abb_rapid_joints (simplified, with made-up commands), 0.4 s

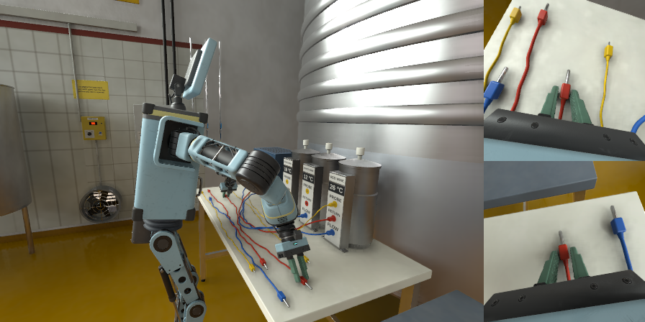R joints 86 64 -124 101 -134 74 -35, 352 -519 17, 4 -57 -82, -100 -8 0, 24. L joints 78 48 -112 103 -129 91 -20, 360 383 16, -1 58 -82, 100 3 0, 24. Torso joints 512. Base. Camera -92 -1095 546, 35 92 -18, 93 -36 1
T_ROB_R: MoveAbsJ [86.2,64.1,-123.6,101.3,-134.4,74.3,-35.4], v10, fine, tool0;
T_ROB_R: g_MoveTo 24.0;
T_ROB_L: MoveAbsJ [78.1,48.4,-112.1,103.3,-128.7,91.1,-19.5], v10, fine, tool0;
T_ROB_L: g_MoveTo 24.0;
Set_torso [512.1];
Set_base [0.0,0.0,0.0];

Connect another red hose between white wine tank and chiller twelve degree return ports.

T_ROB_R: MoveAbsJ [86.2,64.1,-123.6,101.4,-134.4,74.3,-35.4], v10, fine, tool0;
T_ROB_R: g_MoveTo 0.0;
T_ROB_L: MoveAbsJ [78.2,48.7,-111.9,103.4,-128.5,90.8,-19.8], v10, fine, tool0;
T_ROB_L: g_MoveTo 0.0;
Set_base [-0.2,0.0,0.0];
